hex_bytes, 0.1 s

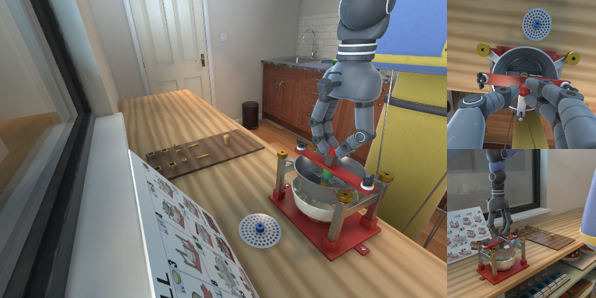R 236 242 415, 0 100 -3, -46 2 89, 8, tips 0 -15 176, 15 16 178, -15 15 177. Base. Camera 455, -3 49 87, 100 6 0

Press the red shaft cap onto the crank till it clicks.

8038027EE800800800EFA800800800800800800800800800800800800
